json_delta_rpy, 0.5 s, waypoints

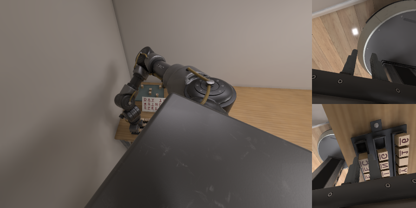R 355 -247 897, 0 0 -100, 46 -89 -1, 19. L 73 254 480, 0 0 -100, 0 -100 0, 30. Base. Head -58 53. Camera 90 -63 1573, 32 -51 -80, -85 -53 0

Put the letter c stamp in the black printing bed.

{"right": {"position": {"x": 0.0, "y": -0.1, "z": -10.4}, "grip": 0.08}, "left": {"position": {"x": 0.0, "y": 0.1, "z": 0.0}}}
